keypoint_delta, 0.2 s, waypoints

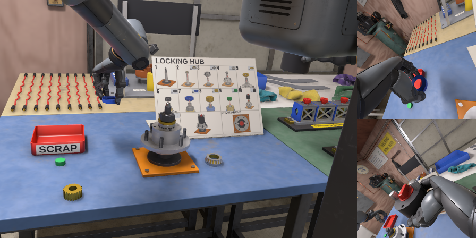R 378 159 1031, -95 26 -15, -16 0 99, 77, tips 10 1 123, 28 93 125, 6 95 125, -17 95 121. L -178 323 977, 0 100 0, 76 -1 -65, 45, tips 17 -15 124, 26 -77 125, 6 -76 125, -13 -42 57. Base. Camera 505, 3 36 93, 100 -8 0

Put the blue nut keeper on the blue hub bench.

R500498499498499515503499485t508543495i498476500m500486499r501494500 L489533501489501511511500492t501488499i500505499m500506498r500500500
